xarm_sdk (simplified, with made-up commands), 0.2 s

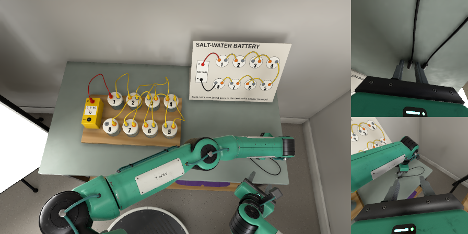R 574 -5 248, 75 15 -65, 20 -98 0, 54. L 729 114 15, -14 45 -88, -95 -30 0, 29. Base. Camera 283 101 1062, 24 29 -93, 79 -62 1
right.set_servo_cartesian([574.1, -5.1, 248.2, -180.0, -49.5, 11.4])
right.set_gripper_position(421)
left.set_servo_cartesian([729.1, 114.4, 15.3, -179.9, 28.0, -72.7])
left.set_gripper_position(225)
base.move(0.0, 0.0, 0.0)

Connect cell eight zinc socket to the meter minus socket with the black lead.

right.set_servo_cartesian([574.3, -5.1, 248.1, -180.0, -49.4, 11.3])
left.set_servo_cartesian([729.2, 113.9, 13.3, -179.8, 27.9, -72.7])
left.set_gripper_position(155)
base.move(0.1, 0.0, 0.0)
